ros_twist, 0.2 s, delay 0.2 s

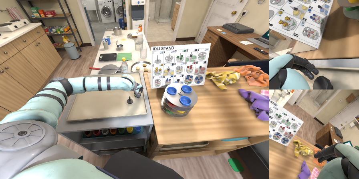R 393 -367 530, 0 0 -100, 100 0 0, 81, tips 13 -10 103, 18 89 104, 3 89 105. L 515 181 41, -1 0 -100, -97 23 1, 46, tips 13 -9 105, 20 -68 105, 5 -69 105. Base. Head 22 45. Camera 100 30 578, 61 26 -74, 37 -93 -2

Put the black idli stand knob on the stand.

right_twist: {linear: {x: 0.000, y: 0.000, z: 0.000}, angular: {x: 0.00, y: 0.00, z: 0.00}}
right_gripper: {position: 0.081}
right_thumb: {thumb_x: 0.000, thumb_y: 0.000, thumb_z: 0.000}
right_index: {index_x: 0.000, index_y: 0.000, index_z: 0.000}
right_middle: {middle_x: 0.000, middle_y: 0.000, middle_z: 0.000}
left_twist: {linear: {x: 0.000, y: 0.000, z: 0.000}, angular: {x: 0.00, y: 0.00, z: 0.00}}
left_gripper: {position: 0.034}
left_thumb: {thumb_x: 0.000, thumb_y: -0.010, thumb_z: 0.000}
left_index: {index_x: 0.000, index_y: 0.014, index_z: 0.000}
left_middle: {middle_x: 0.000, middle_y: 0.013, middle_z: 0.000}
cmd_vel: {linear: {x: 0.000, y: 0.000}, angular: {z: 0.00}}
head: {pan: 0.00, tilt: 0.00}
